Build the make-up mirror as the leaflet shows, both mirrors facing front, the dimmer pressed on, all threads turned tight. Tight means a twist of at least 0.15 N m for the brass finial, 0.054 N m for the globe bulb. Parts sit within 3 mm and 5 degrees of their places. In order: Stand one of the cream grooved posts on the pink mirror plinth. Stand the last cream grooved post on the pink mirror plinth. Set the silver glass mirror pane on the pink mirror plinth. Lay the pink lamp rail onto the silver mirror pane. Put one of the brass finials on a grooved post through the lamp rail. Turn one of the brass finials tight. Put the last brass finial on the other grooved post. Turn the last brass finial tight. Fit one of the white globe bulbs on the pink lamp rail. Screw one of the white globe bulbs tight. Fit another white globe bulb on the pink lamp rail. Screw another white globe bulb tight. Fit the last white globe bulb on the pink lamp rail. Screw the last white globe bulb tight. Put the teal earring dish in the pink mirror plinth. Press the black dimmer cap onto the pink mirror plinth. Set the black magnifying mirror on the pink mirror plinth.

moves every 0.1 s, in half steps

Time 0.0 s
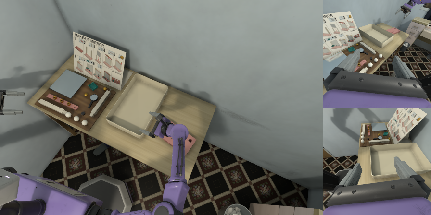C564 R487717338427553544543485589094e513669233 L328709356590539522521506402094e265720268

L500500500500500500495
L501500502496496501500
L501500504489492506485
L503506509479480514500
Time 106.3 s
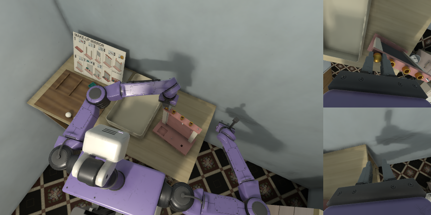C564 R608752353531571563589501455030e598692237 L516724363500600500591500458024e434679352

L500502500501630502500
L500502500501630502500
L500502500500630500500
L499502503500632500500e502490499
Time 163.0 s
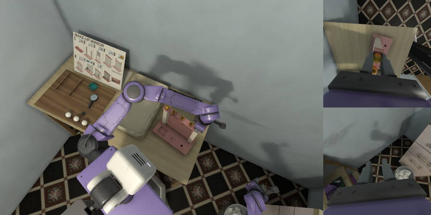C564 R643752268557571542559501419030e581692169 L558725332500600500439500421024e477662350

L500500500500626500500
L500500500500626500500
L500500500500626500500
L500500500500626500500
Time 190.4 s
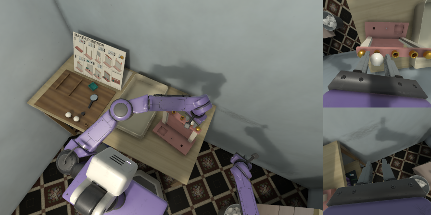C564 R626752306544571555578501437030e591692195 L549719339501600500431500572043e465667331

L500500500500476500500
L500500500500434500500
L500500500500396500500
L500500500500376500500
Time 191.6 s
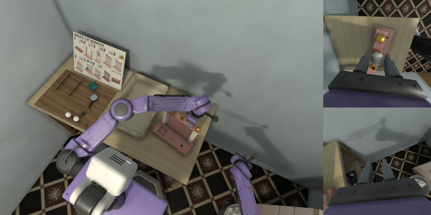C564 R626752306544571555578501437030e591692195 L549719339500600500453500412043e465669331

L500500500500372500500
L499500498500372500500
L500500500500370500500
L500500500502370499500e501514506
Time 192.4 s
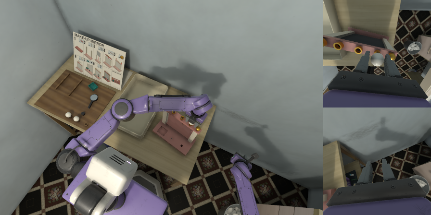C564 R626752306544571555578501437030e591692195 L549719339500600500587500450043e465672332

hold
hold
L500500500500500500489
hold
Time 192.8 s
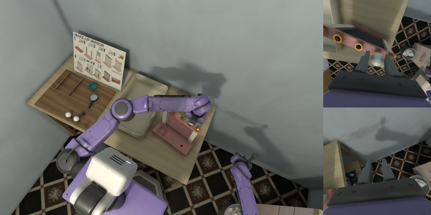C564 R626752306544571555578501437030e591692195 L549719339500600500592500460034e465672332

hold
hold
L498500501500524500500
L498500501500566500500
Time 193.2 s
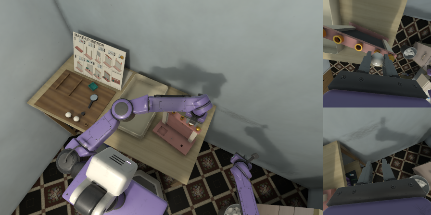C564 R626752306544571555578501437030e591692195 L549719339500600500589500454034e465672332

L500500500500604500500
L500500500500624500500
L500500500500628500500
L500500500500630500500
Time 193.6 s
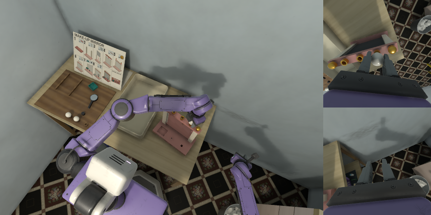C564 R626752306544571555578501437030e591692195 L549719339500600500535500406034e465671332

L500500500500630500500
L500500500500630500500
L500500500500630500500
L500500500500630500500
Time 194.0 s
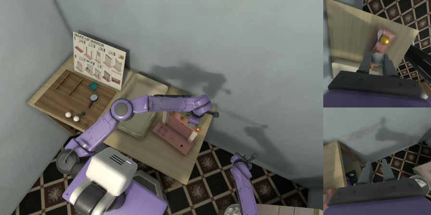C564 R626752306544571555578501437030e591692195 L549719339500600500458500409034e465669331

L500500500500630500500
L500500500500628500500
L500500500500628500500
L500500500500630500500
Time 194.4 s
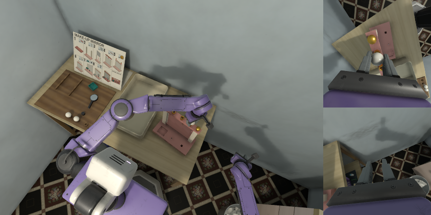C564 R626752306544571555578501437030e591692195 L549719339500600500406500465034e465668331

L499500498500630500500
L499500498500630500500
L499500498500614500500
L500500500500588500500
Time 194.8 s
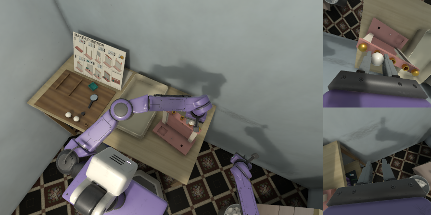C564 R626752306544571555578501437030e591692195 L549719339500600500408500538034e465668331

L500500500500564500500
L500500500500552500500
L499500498500548500500
L498500501500542500500e502468483
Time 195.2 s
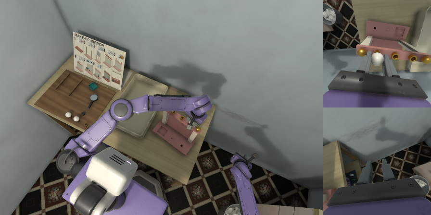C564 R626752306544571555578501437030e591692195 L549719339500600500425500566034e465667331

L498498501500528500500
hold
Le501488493
hold
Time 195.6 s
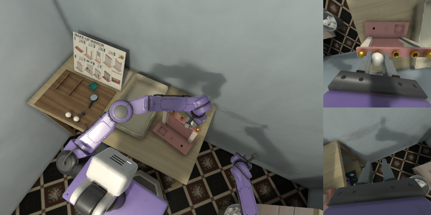C564 R626752306544571555578501437030e591692195 L549719339501600500432501573034e465663328

hold
L498498501
L498498501500500500509
hold
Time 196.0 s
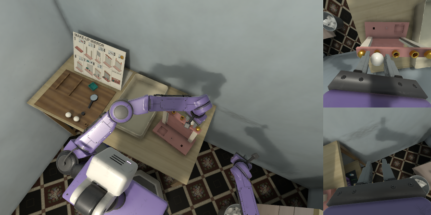C564 R626752306544571555578501437030e591692195 L549719339501600500431501573043e465662328

hold
hold
L500502500500490500500
L499502498500454500500
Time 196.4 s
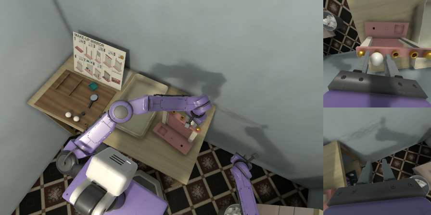C564 R626752306544571555578501437030e591692195 L549719339501600500429501571043e465662328

L499502498500412500500
L499500498500382500500
L500498500500372500500
L500498500500372500500
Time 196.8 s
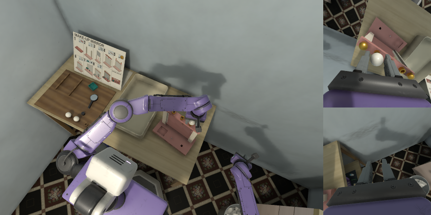C564 R626752306544571555578501437030e591692195 L549719339500600500402500519043e465662328

L500500500500372500500
L500500500500372500500
L500500500500370500500
L500500500500370500500
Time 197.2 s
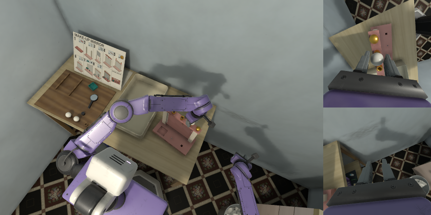C564 R626752306544571555578501437030e591692195 L549719339500600500423500437043e466662328

L500500500500370500500
L498500501500372500500e498494497
L498500501500372500500
L498498501500372500500
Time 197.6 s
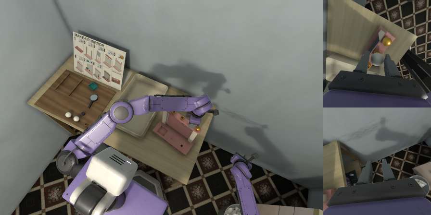C564 R626752306544571555578501437030e591692195 L549719339500600500480500402043e466662327

L500500500502370499500
L500498500502370499500
L500500500502370499500
L500498500499372498500
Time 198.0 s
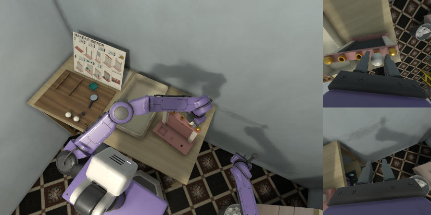C564 R626752306544571555578501437030e591692195 L549719339500600500564500423043e466662327

L500500500500382500500
L500500500500420500500
L497500499500460500500
hold
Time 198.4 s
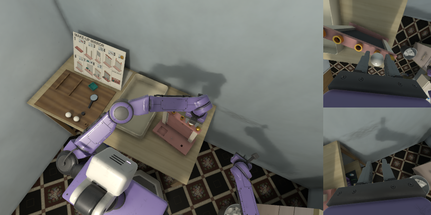C564 R626752306544571555578501437030e591692195 L549719339500600500591500459043e466662327

L498500501500498500489
L500500500
hold
hold
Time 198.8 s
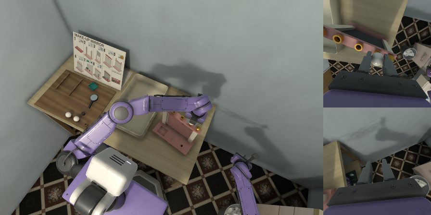C564 R626752306544571555578501437030e591692195 L549719339500600500591500459034e466662327

L498500501500512500500
L498500501500552500500
L498500501500594500500
L498500501500624500500
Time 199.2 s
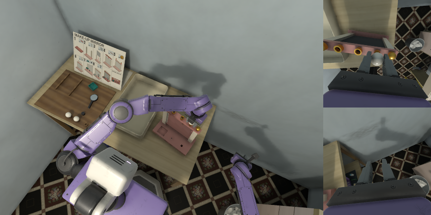C564 R626752306544571555578501437030e591692195 L549719339500600500571500430034e465662327

L500500500500634500500
L500500500500636500500
L500500500500636500500
L500500500500636500500e501496497
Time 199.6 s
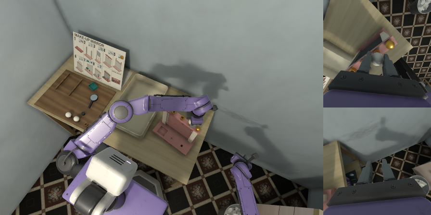C564 R626752306544571555578501437030e591692195 L549719339500600500497500400034e465662328

L500500500500636500500
L500500500500638500500
L500500500500638500500
L500500500500636500500
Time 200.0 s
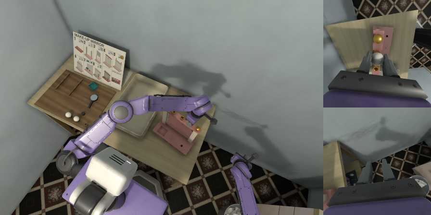C564 R626752306544571555578501437030e591692195 L549719339500600500431500428034e465662328

L500500500500636500500
L500500500500636500500
L500500500500630500500
L499500498500608500500
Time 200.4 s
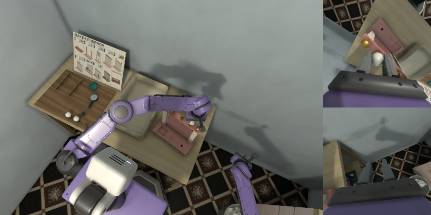C564 R626752306544571555578501437030e591692195 L549719339500600500400500510034e466663328

L499500498500584500500
L499500498500558500500
L498500501500542500500
L498500501500524500500
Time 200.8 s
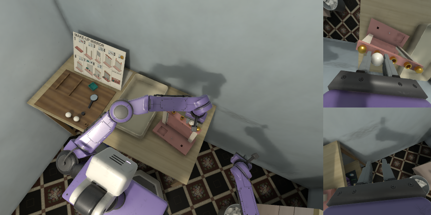C564 R626752306544571555578501437030e591692195 L549719339500600500410500544034e465663328

hold
hold
hold
L500500500500500500511
hold
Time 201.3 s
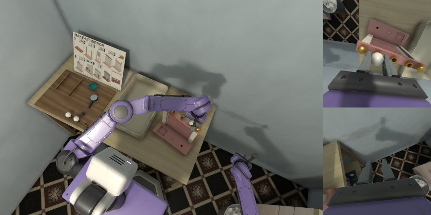C564 R626752306544571555578501437030e591692195 L549719339500600500411500546042e465663328

hold
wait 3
L497492499
L497482499
L497464502502500499500
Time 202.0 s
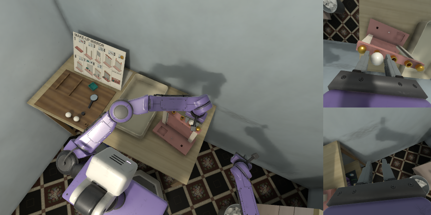C564 R626752306544571555578501437030e591692195 L549718339500600500411500546045e465662328

L496450505505496497506
L487434514511486491500
L474426526519472485509
L451426547526454476500
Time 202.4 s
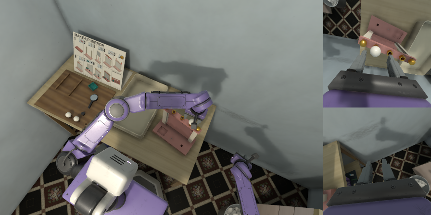C564 R626752306544571555578501437030e591692195 L547708341504600506408502539060e461656328

L430432563531440466505e384430534
L410444576532426459500
L395458583528420452500
L385474586520416450500
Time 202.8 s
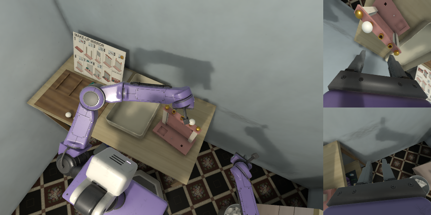C564 R626752306544571555578501437030e591692195 L533697353520593530402520501065e438645335

L380486584512418447500
L375498580504420447500
L371506576499422445500
L368512571494424446500
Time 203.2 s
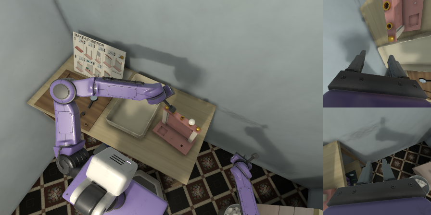C564 R626752306544571555578501437030e591692195 L511696368530583547424551459065e411646339

L365518565488426447500
L364524561484428447500
L361530556482430448500
L360534550479430450500
